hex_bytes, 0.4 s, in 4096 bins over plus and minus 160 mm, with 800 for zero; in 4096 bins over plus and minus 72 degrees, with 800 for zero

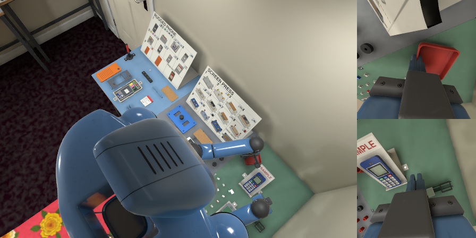R 434 1309 109, 38 91 19, 45 0 -89, 6. L 383 1375 368, -1 100 0, 100 1 8, 2. Base. Camera 1407, 0 92 40, 100 0 0

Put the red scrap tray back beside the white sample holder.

800800800800800800EA280380188C800800800F5D800800800
